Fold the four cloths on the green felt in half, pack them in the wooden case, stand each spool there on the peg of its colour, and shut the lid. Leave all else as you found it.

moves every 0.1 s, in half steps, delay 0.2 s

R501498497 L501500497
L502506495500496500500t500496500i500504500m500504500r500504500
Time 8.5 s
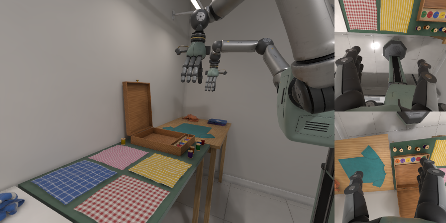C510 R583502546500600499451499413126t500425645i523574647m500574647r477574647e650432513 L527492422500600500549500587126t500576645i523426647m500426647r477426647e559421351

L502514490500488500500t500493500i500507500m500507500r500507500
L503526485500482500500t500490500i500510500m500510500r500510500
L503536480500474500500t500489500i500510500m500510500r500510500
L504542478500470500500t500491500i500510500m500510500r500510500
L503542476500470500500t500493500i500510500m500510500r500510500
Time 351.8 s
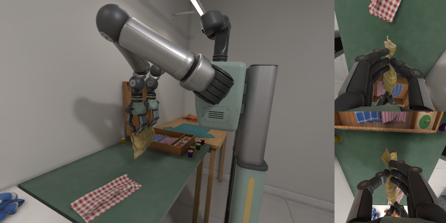C510 R477557483500600500594500465000t500491644i523506646m500509646r477506646e511457544 L463558445500600500407500536000t500508644i523489646m500491646r477493646e458458376

hold
hold
hold
hold
hold
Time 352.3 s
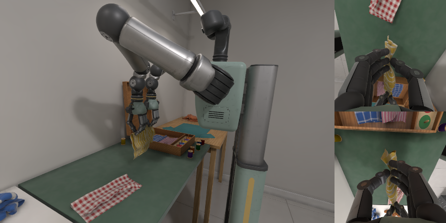C510 R478557483500600500594500465000t500491644i523506646m500509646r477506646e511457544 L463558445500600500407500536000t500508644i523489646m500491646r477493646e458457376

hold
hold
hold
hold
hold
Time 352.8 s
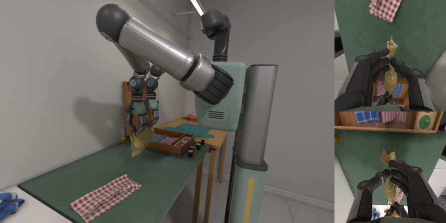C510 R478557483500600500594500465000t500491644i523506646m500509646r477506646e511457544 L463558445500600500407500536000t500508644i523489646m500491646r477493646e458457376

hold
hold
hold
hold
hold
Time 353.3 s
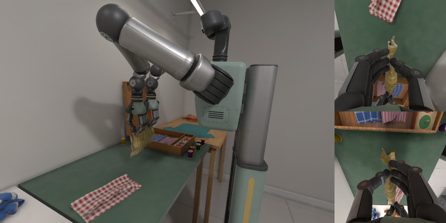C510 R478557483500600500594500465000t500491644i523506646m500509646r477506646e511457544 L463558445500600500407500536000t500508644i523489646m500491646r477493646e458457376

hold
hold
hold
hold
hold
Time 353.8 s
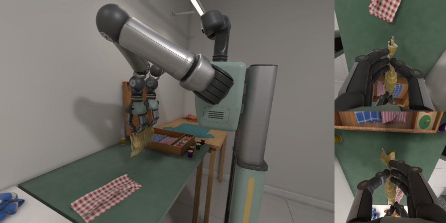C510 R478557483500600500594500465000t500491644i523506646m500509646r477506646e511457544 L463558445500600500407500536000t500508644i523489646m500491646r477493646e458457376

hold
R493500504500502500500 L491500505
R484502508 L480502510500502500500
R474508511500504500500 L469506514500504500500
R469512514500506500500 L463510515500504500500
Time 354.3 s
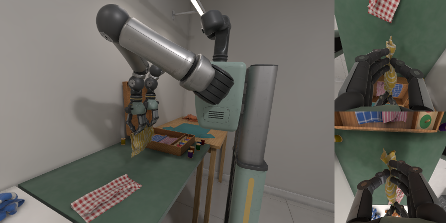C510 R476557484500600500593500464000t500491644i523506646m500509646r477506646e511458544 L461558446500600500407500536000t500508644i523489646m500491646r477493646e458458377

R467514515501506502500 L461514516501504502500
R469516514501504502500 L465518516501506502500
R474518511500504500500 L467520515500506500500
R478520509500506500500 L469520514500504500500
R478524509501506502500 L471524513501504502500e494512523
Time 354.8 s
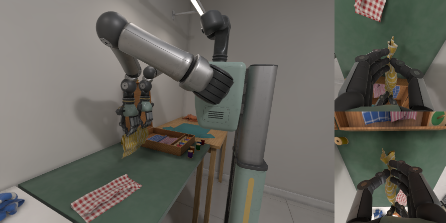C510 R468561488500600500592500460000t500491644i523506646m500509646r477506646e508461543 L451562450500600500409500541000t500508644i523489646m500491646r477493646e456461381

R480530508501506502500 L472528512501506502500
R483534507501506502500 L474532511501506502500
R488538506500504500500 L480538508500506500500
R495538503500504500500 L493540504
R504540498e487520493 L503540501
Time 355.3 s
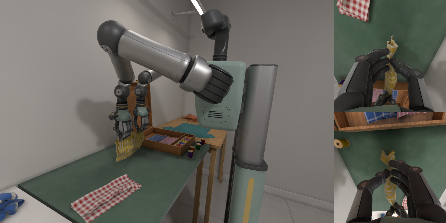C510 R462570490500600500589500455000t500491644i523506646m500509646r477506646e505466542 L443570453500600500411500545000t500508644i523489646m500491646r477493646e454465386

R510540493 L511540494
R518540491 L517540489
R521538489 L520538487501502502500
R523536488 L523536488
R527534486 L525532487
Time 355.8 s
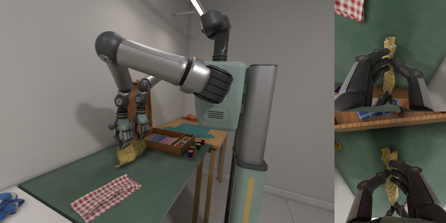C510 R463581489500600500589500454000t500491644i523506646m500509646r477506646e502472541 L444582452500600500411500546000t500508644i523489646m500491646r477493646e452472388

R529530483 L529530483
R533528481 L533528481e496516497
R536524482 L534526483e497512499
R536522482 L536524482
R536522482 L535520480
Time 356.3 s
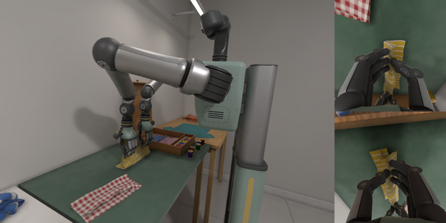C510 R471590485500600500589500454000t500491644i523506646m500509646r477506646e499478541 L452591448500600500412500547000t500508644i523489646m500491646r477493646e451477387

R536522479 L535520480
R536520479 L536520479
R536518479e490512489 L538520478
R537518481e489512483 L537520481
R534516483 L532516483
